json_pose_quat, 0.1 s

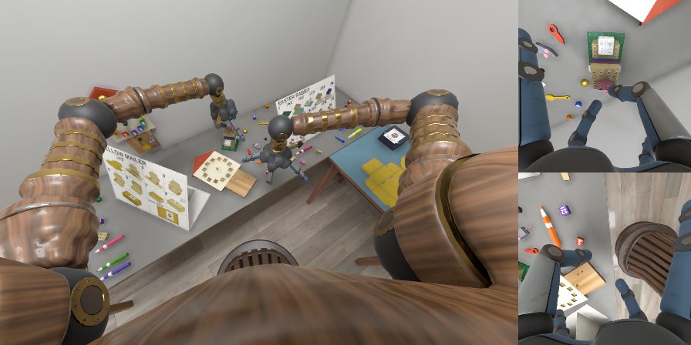R 483 -150 159, 0 0 -100, -87 50 0, 71, tips 0 -45 179, 146 0 158, 0 45 179, -146 0 157. L 840 31 150, 24 -8 -97, -46 87 -18, 24, tips 0 22 179, 143 0 160, 0 -22 179, -145 0 159. Base. Camera 104 -13 856, 48 -9 -87, -18 -98 0
{"right": {"position": [0.483, -0.150, 0.159], "rotation": [0.002, -0.500, 0.866, 0.001], "gripper": 0.071, "thumb": [0.000, -0.045, 0.179], "index": [0.146, 0.000, 0.158], "middle": [0.000, 0.045, 0.179], "ring": [-0.146, 0.000, 0.157]}, "left": {"position": [0.840, 0.031, 0.150], "rotation": [0.107, -0.248, 0.961, -0.068], "gripper": 0.024, "thumb": [0.000, 0.022, 0.179], "index": [0.143, 0.000, 0.160], "middle": [0.000, -0.022, 0.179], "ring": [-0.145, 0.000, 0.159]}, "base": [0.000, 0.000, 0.000]}

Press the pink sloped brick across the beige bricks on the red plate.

{"right": {"rotation": [0.002, -0.500, 0.866, 0.000], "index": [0.145, 0.000, 0.159], "ring": [-0.146, 0.000, 0.158]}, "left": {"position": [0.839, 0.031, 0.151], "rotation": [0.122, -0.315, 0.937, -0.088], "index": [0.147, 0.000, 0.156], "ring": [-0.146, 0.000, 0.158]}}
